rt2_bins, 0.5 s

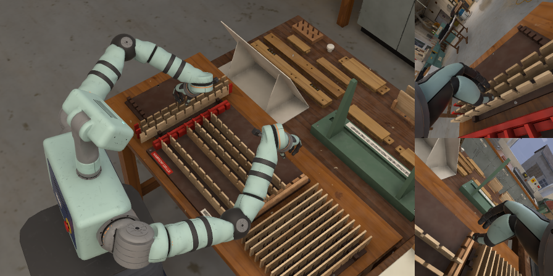R 671 -74 151, 0 0 -100, 99 17 0, 20, tips 13 23 104, 18 55 105, 3 56 105. L 486 352 87, -1 0 -100, 41 -91 -1, 12, tips 12 -27 105, 18 -51 105, 3 -52 105. Base. Camera -51 -904 1585, 28 55 -78, 89 -46 0

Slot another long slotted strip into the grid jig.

0 128 128 128 128 128 128 190 128 128 128 128 128 128 128 128 128 137 167 115 127 126 84 218 128 128 128 128 128 128 128 128 128 128 128 128
